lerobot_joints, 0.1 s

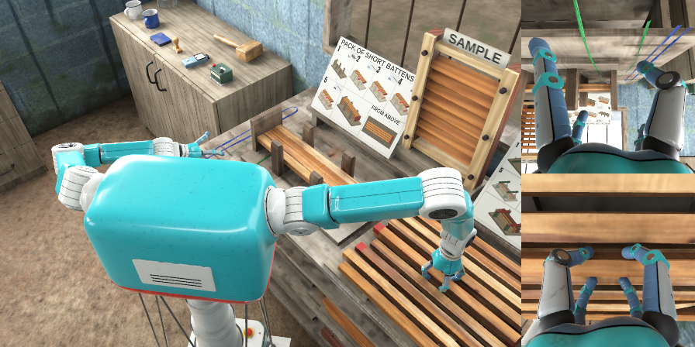R joints 22 114 -91 97 132 -26 139, 129 -684 867, 0 1 -100, -100 -3 0, 56, tips 0 -35 123, 34 0 123, 0 34 123, -33 0 123. L joints 50 49 -68 112 31 -41 -2, 496 94 932, 56 -53 -64, 16 82 -54, 100, tips 0 57 123, 90 0 114, 0 -57 123, -90 0 114. Torso joints 513. Base. Camera -686 -356 2093, 69 16 -71, 16 -98 -6
{"right_j1.pos": 21.8, "right_j2.pos": 113.9, "right_j3.pos": -91.0, "right_j4.pos": 97.1, "right_j5.pos": 132.0, "right_j6.pos": -26.1, "right_j7.pos": 139.4, "right_grip.pos": 44, "right_thumb_x.pos": 0.0, "right_thumb_y.pos": -35.3, "right_thumb_z.pos": 123.4, "right_index_x.pos": 34.2, "right_index_y.pos": 0.0, "right_index_z.pos": 123.5, "right_middle_x.pos": 0.0, "right_middle_y.pos": 33.6, "right_middle_z.pos": 123.4, "right_ring_x.pos": -33.5, "right_ring_y.pos": 0.0, "right_ring_z.pos": 123.5, "left_j1.pos": 49.9, "left_j2.pos": 49.1, "left_j3.pos": -68.2, "left_j4.pos": 111.6, "left_j5.pos": 31.1, "left_j6.pos": -41.0, "left_j7.pos": -1.8, "left_grip.pos": 79, "left_thumb_x.pos": 0.0, "left_thumb_y.pos": 57.0, "left_thumb_z.pos": 122.9, "left_index_x.pos": 90.0, "left_index_y.pos": 0.0, "left_index_z.pos": 113.8, "left_middle_x.pos": 0.0, "left_middle_y.pos": -56.6, "left_middle_z.pos": 123.2, "left_ring_x.pos": -89.6, "left_ring_y.pos": 0.0, "left_ring_z.pos": 114.2, "t1.pos": 513.0, "forward.pos": 0.0, "left.pos": 0.0, "turn_left.pos": 0.0}

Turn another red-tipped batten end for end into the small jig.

{"right_j1.pos": 21.8, "right_j2.pos": 113.9, "right_j3.pos": -91.0, "right_j4.pos": 97.1, "right_j5.pos": 132.0, "right_j6.pos": -26.1, "right_j7.pos": 139.5, "right_grip.pos": 36, "right_thumb_x.pos": 0.0, "right_thumb_y.pos": -33.0, "right_thumb_z.pos": 122.9, "right_index_x.pos": 30.4, "right_index_y.pos": 0.0, "right_index_z.pos": 123.0, "right_middle_x.pos": 0.0, "right_middle_y.pos": 25.9, "right_middle_z.pos": 122.7, "right_ring_x.pos": -25.4, "right_ring_y.pos": 0.0, "right_ring_z.pos": 123.0, "left_j1.pos": 49.9, "left_j2.pos": 49.1, "left_j3.pos": -68.2, "left_j4.pos": 111.6, "left_j5.pos": 31.1, "left_j6.pos": -41.0, "left_j7.pos": -1.8, "left_grip.pos": 79, "left_thumb_x.pos": 0.0, "left_thumb_y.pos": 56.5, "left_thumb_z.pos": 122.7, "left_index_x.pos": 94.0, "left_index_y.pos": 0.0, "left_index_z.pos": 110.2, "left_middle_x.pos": 0.0, "left_middle_y.pos": -56.3, "left_middle_z.pos": 123.0, "left_ring_x.pos": -93.2, "left_ring_y.pos": 0.0, "left_ring_z.pos": 111.3, "t1.pos": 513.0, "forward.pos": 0.0, "left.pos": -0.1, "turn_left.pos": 0.0}
